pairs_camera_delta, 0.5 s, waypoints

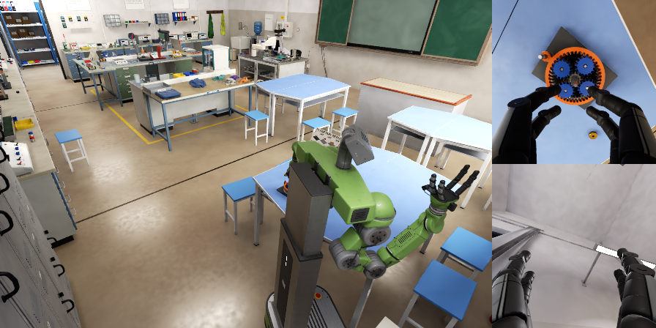R 750 41 986, -6 -80 -60, -96 22 -19, 126, tips 18 -74 147, 18 74 147, -18 74 147, -18 -74 147. L 351 102 1992, -1 86 52, -97 -13 20, 39, tips 18 28 147, 18 -27 147, -18 -28 147, -18 28 147. Base. Camera 1233, 0 -86 -51

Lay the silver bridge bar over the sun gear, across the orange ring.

R: position x=+1 y=+0 z=+1 rotation rx=+0.0 ry=+0.0 rz=+0.0 thumb thumb_x=+0 thumb_y=+0 thumb_z=+0 index index_x=+0 index_y=+0 index_z=+0 middle middle_x=+0 middle_y=+0 middle_z=+0 ring ring_x=+0 ring_y=+0 ring_z=+0 | L: position x=+90 y=-22 z=-14 rotation rx=-0.2 ry=+6.4 rz=+3.3 grip=-1 thumb thumb_x=+0 thumb_y=+0 thumb_z=+0 index index_x=+0 index_y=+0 index_z=+0 middle middle_x=+0 middle_y=+0 middle_z=+0 ring ring_x=+0 ring_y=+0 ring_z=+0 | base forward=+0 left=+0 turn_left=+0.0
